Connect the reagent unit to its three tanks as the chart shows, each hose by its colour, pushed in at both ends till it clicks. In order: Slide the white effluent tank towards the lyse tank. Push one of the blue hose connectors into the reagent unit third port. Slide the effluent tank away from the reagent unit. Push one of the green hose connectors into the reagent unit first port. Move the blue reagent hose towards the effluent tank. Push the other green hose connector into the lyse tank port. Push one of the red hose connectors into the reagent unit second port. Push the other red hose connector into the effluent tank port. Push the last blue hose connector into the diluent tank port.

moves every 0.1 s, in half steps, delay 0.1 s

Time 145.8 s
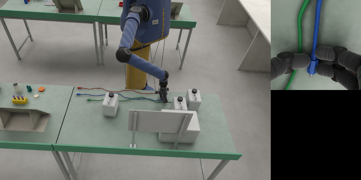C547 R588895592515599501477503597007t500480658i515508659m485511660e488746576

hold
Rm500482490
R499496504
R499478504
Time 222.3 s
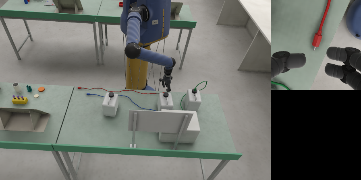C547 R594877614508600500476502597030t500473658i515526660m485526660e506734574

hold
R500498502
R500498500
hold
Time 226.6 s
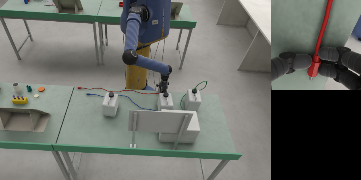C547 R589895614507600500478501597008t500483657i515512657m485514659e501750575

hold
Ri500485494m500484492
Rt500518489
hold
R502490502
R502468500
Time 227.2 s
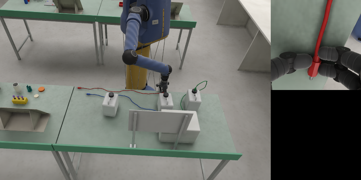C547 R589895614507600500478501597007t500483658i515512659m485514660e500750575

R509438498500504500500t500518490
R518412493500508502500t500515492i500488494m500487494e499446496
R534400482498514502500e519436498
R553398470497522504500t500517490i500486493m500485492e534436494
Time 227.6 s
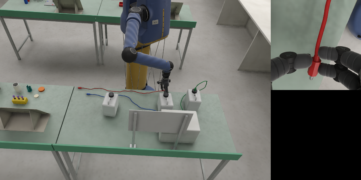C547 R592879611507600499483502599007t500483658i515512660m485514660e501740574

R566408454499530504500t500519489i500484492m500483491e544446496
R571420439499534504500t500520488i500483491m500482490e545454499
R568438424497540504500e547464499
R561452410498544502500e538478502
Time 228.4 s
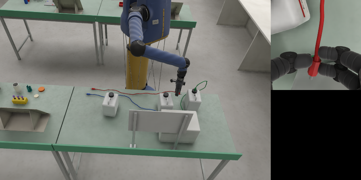C547 R615859576502600495539503592007t500483658i515512660m485514660e516728574

R518512389496546497500e520524500
R515512395496544497500
R506526409496542499500
R502526417496540499500
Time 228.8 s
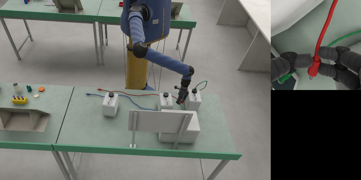C547 R619863556501600495564503577007t500483658i515512660m485514660e519732574

R496524426496540497500
R487522440496542497500
R479514453496542497500
R472506468496542497500e486520499
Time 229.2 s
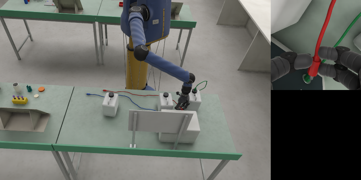C547 R617868541500600493584503554007t500483658i515512660m485514660e521738574

R467504479497542495500e478514498
R467508489499542496500
R468518496498536498500
R472530498498528498500
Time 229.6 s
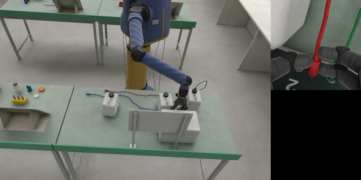C547 R611870536501600492596501526007t500483658i515512660m485514660e516741574

R480534500500520498500
R490530500500512498500
R498522502
R500516502
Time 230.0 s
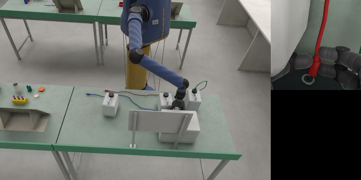C547 R607878535501600492599500514007t500483658i515512660m485514660e513747574

R500508502
hold
hold
hold
hold
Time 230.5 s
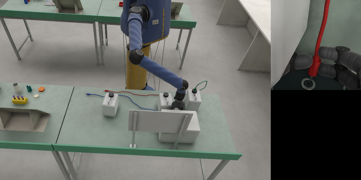C547 R607880535501600492599500514007t500483658i515512660m485514660e513748574

hold
R501494504
hold
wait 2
R496492497504502501500
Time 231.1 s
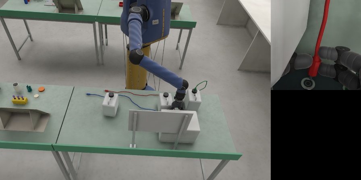C547 R607879535501600492599500514007t500483658i515512660m485514660e513748574

R495490495506502501500
R497492493
hold
R500496500
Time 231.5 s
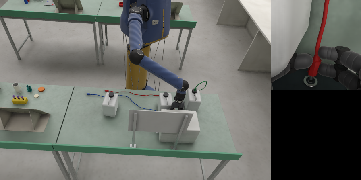C547 R606879534500600494599500513007t500483658i515512660m485514660e514747574

hold
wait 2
R502496500
R502494498
R501494496
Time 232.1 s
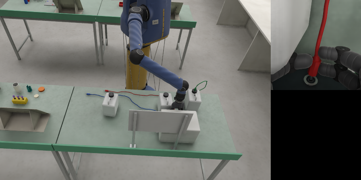C547 R606879533500600494599500513007t500483658i515512660m485514660e514748574

R499496494
R500496492
R500496490
R499496485
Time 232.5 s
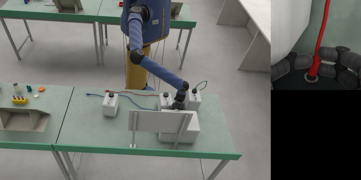C547 R606878532500600495599500513007t500483658i515512660m485514660e515748574

R499496484
R499496484
R498496479
R498496479
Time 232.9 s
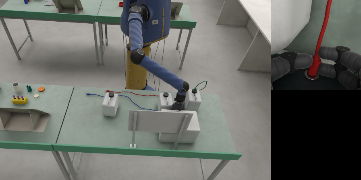C547 R606878530500600495599501513007t500483658i515512660m485514660e516748574

R499496484
R499496485
R500496488
R499496494
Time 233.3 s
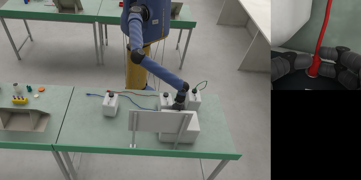C547 R606878529500600494599500513007t500483658i515512660m485514660e516748574

R500496498
Re508498500
R500496498
hold
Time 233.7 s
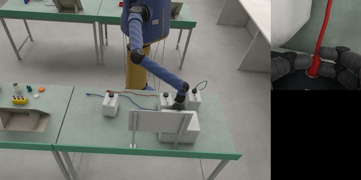C547 R606879529500600494599500513007t500483659i515512660m485514660e516747574

hold
R498496500
Rt500513491i500490493m500489493
R500496502t500500499i500503498m500502498
R499496504t500491500i500512500m500511500
Rt500489500i500513500m500512500
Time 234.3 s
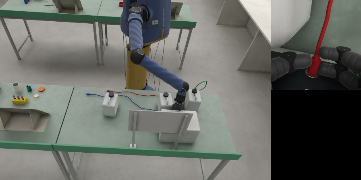C547 R606878529500600494599500513013t500481658i515516660m485517659e515747574

R501496506t500489501i500511501m500511501
R500488508t500496500i500505500m500504500
R500474510i500501500
R498452512t500501500
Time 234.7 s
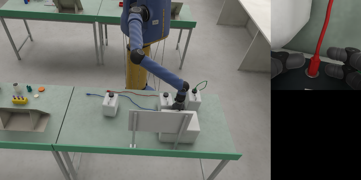C547 R606876530500600494599500513032t500472658i515526660m485526660e514746574

R497432516t500501500
R488404518501498496500e459456500
R475388524502498490500
R456384528502500490500
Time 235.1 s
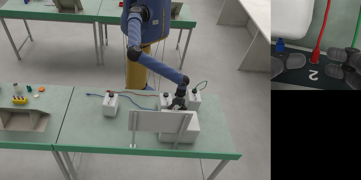C547 R604859533504600494599497514031t500472658i515526660m485526660e504737574

R441390531504502491500e402452511
R426404536504508491500
R410422543504514491500
R396448551504522491500
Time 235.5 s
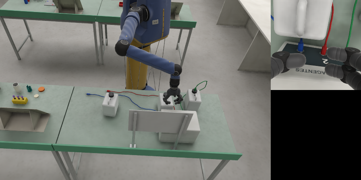C547 R591841539510599495599491510031t500473658i515526660m485526660e487730576

R389468553504528491500e361502544
R385486557504530491500e361510552
R384494559504532491500e362516560
R386504561503534495500e373518562
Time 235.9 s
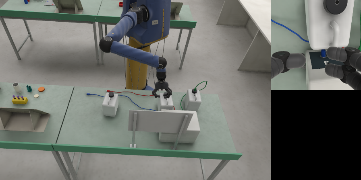C547 R568835549516598493598483490031t500473658i515526660m485526660e457729585

R388510561504534499500e390518562
R388514559504534501500e397518565
R390514560504532501500e400516570
R390520562504534501500e402522574
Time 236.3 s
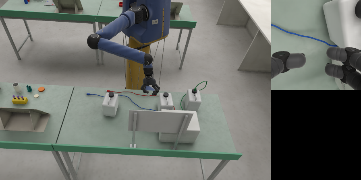C547 R542838562516598490591482464031t500473658i515526660m485526660e427734602

R390516562502534500500e404518581
R390520562502534500500
R392522562502534500500
R394522560502534500500
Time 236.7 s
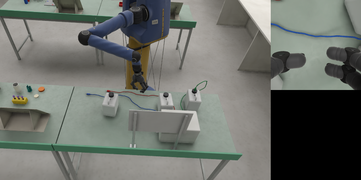C547 R521842573514598488581482445031t500473658i515526660m485526660e412736615

R392522560502534500500
R392522560500534500500e420514615
R391524564500534500500
R394526562500534500500
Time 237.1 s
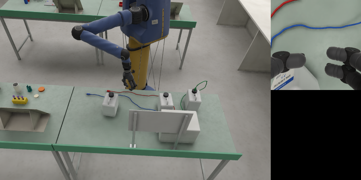C547 R498847585511598485565481426031t500473658i515526660m485526660e395739636

R394526562500536502500
R394526560501536504500e449506612
R395528559505534507500
R397532557507534507500
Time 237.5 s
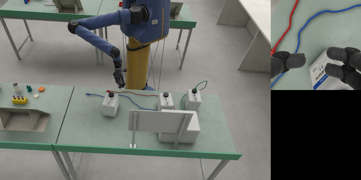C547 R476853597506598483544483412031t500473658i515526660m485526660e382740659

R395536559509534508500e473496584
R399542557509532508500e481496574
R406552555510530510500e484496552
R426558542510524510500e495494517
